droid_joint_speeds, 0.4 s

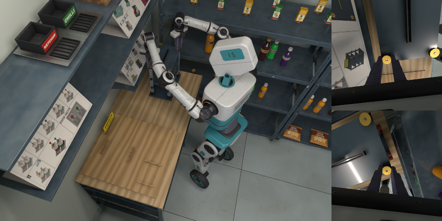R joints 120 6 -105 42 -62 105 38, 568 -105 333, 0 -1 -100, -5 -100 0, 24. L joints 119 12 -106 41 -64 106 -34, 581 167 334, 0 0 -100, -89 -46 0, 24. Torso joints 393. Base. Camera -399 1019 1727, 39 -39 -83, -72 -69 -1

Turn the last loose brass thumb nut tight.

[0.05, -0.04, -0.15, -0.04, 0.14, -0.02, 2.01, 1.00, -0.07, 0.00, 0.20, -0.03, -0.18, 0.08, -2.06, 1.00, 0.000, 0.000, 0.000, 0.000]
